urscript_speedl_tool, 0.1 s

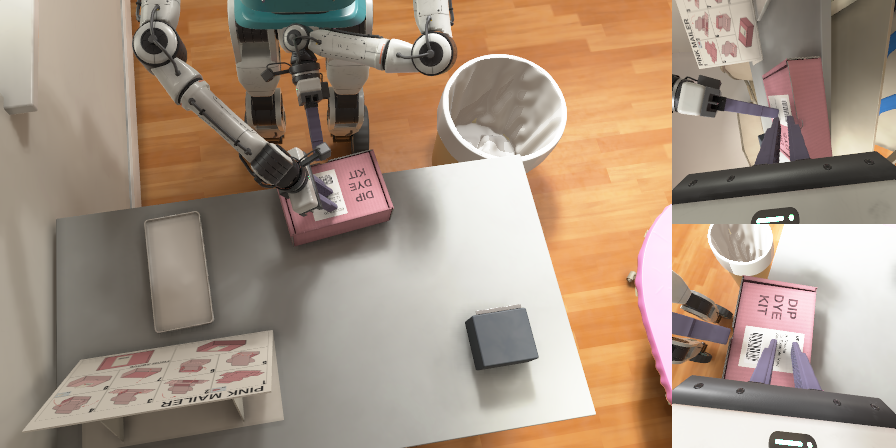R 8 1227 495, 41 91 9, 27 -2 -96, 27. L -14 1212 597, 17 47 -87, -9 88 46, 13. Base. Camera 2083, 2 94 33, 100 -2 0

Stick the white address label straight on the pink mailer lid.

speedl(in_tool([0.009, -0.115, -0.017, 0.00, 0.00, 0.00]), a=5) # right
rq_move(201) # right
speedl(in_tool([-0.119, -0.008, -0.041, -0.01, 0.53, 0.27]), a=5) # left
rq_move(175) # left
set_base([0.000, 0.000, 0.00])
